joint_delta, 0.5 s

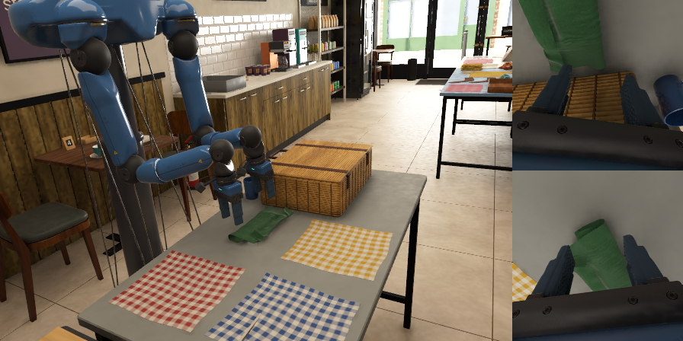R joints -17 4 103 1 -105 -51, 451 -102 882, 4 2 -100, -92 38 -3, 63. L joints -23 7 101 -13 -107 88, 459 108 888, 7 20 -98, -93 36 1, 63. Torso joints 740. Base. Camera 1115 -1030 1451, -49 80 -34, 87 49 -7

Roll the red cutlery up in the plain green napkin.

R504525459498496309506 L513534445503487674506 B500500500
